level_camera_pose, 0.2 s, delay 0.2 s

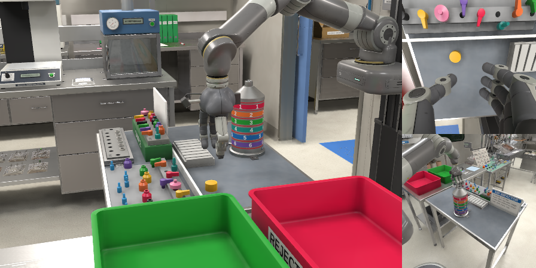R 41 420 1221, 0 100 6, -17 -6 98, 49, tips 0 -37 176, 30 35 178, 0 35 178, -30 35 178. Base. Camera 539, 0 30 95, 100 1 0
R510605555500600506483494598049t500500500i500500500m500500500r500500500 B500500500

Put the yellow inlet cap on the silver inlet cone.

R506620545500600505483495598049
